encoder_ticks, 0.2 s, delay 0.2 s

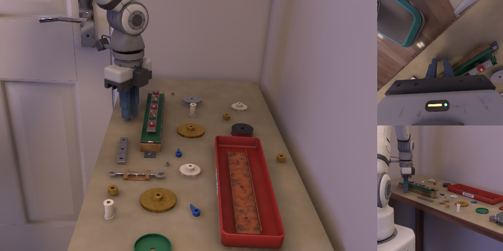R joints -22 23 117 0 39 -109, 483 175 21, 0 0 -100, 75 66 0, 16. Torso joints 435. Base. Camera 367 -687 444, 26 85 -47, 96 -27 5
1794,2314,3382,2051,2495,807,16,435,0,0,2048

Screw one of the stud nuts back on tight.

1794,2323,3386,2051,2483,807,16,435,0,0,2048
